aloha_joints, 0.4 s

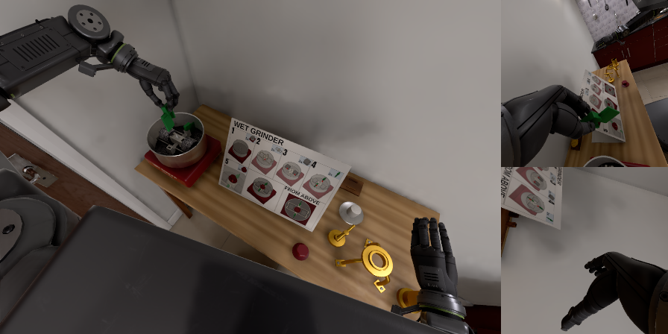R joints -55 14 19 136 -2 6 -24, 328 -328 305, 79 -46 -40, 61 61 51, 81, tips 13 -10 103, 18 89 104, 3 90 105, -11 90 102, -24 88 86. L joints 81 80 -83 90 133 -78 -66, 436 363 409, -14 -17 -97, -29 95 -12, 7, tips 13 -29 105, 21 -48 106, 6 -49 105, -8 -36 47, -18 -35 43. Torso joints 887. Base. Head 19 59. Camera 116 23 781, 49 16 -86, 32 -95 0
[1.420, 1.394, -1.455, 1.563, 2.323, -1.367, -1.146, 0.09, 0.013, -0.029, 0.105, 0.021, -0.048, 0.106, 0.006, -0.049, 0.105, -0.008, -0.036, 0.047, -0.018, -0.035, 0.043, -0.960, 0.237, 0.323, 2.373, -0.040, 0.107, -0.423, 1.00, 0.013, -0.010, 0.103, 0.018, 0.089, 0.104, 0.003, 0.090, 0.105, -0.011, 0.090, 0.102, -0.024, 0.088, 0.086, 0.887, 0.000, 0.000, 0.000, 0.323, 1.028]

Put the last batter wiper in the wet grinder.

[1.573, 1.231, -1.958, 1.163, 2.411, -1.394, -1.827, 0.00, 0.016, -0.048, 0.098, 0.018, -0.037, 0.102, 0.005, -0.041, 0.101, -0.008, -0.036, 0.047, -0.018, -0.035, 0.043, -0.960, 0.237, 0.323, 2.375, -0.034, 0.106, -0.429, 1.00, 0.013, -0.010, 0.103, 0.018, 0.089, 0.104, 0.003, 0.090, 0.105, -0.011, 0.090, 0.102, -0.024, 0.088, 0.086, 0.886, 0.000, 0.000, 0.001, 0.324, 1.026]
